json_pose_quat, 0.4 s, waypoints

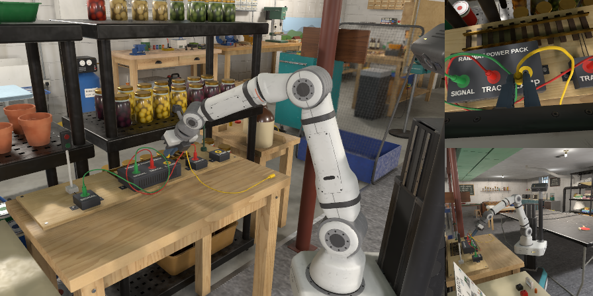R 579 -354 116, 46 -48 -75, -75 -66 -4, 11. Base. Camera 406 851 592, -1 -94 -35, -100 0 3
{"arm": {"position": [0.579, -0.354, 0.116], "rotation": [0.128, 0.848, -0.393, 0.330], "gripper": 0.011}, "base": [0.000, 0.000, 0.000]}

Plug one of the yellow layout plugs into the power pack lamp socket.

{"arm": {"position": [0.585, -0.377, 0.107], "rotation": [0.146, 0.851, -0.365, 0.348], "gripper": 0.000}}
